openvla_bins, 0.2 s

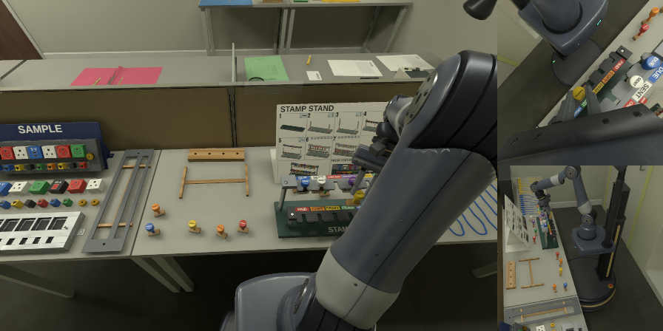R 302 74 601, -26 88 39, -86 -39 32, 22. Head -3 50. Camera 717, 0 -64 -77

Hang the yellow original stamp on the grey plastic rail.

160 122 139 126 127 127 1 128 128
